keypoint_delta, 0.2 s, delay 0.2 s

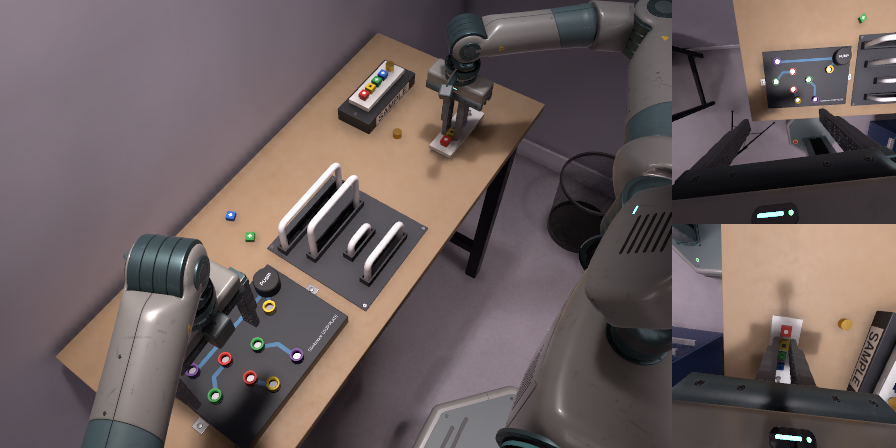R 203 1024 902, 0 100 0, -80 0 60, 18. L -206 800 300, 0 100 0, 52 0 85, 128. Base. Camera 1065, -5 84 54, 100 6 0

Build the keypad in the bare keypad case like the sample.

R500501500519500486482500513 L500500500500499500500500500 B500500500
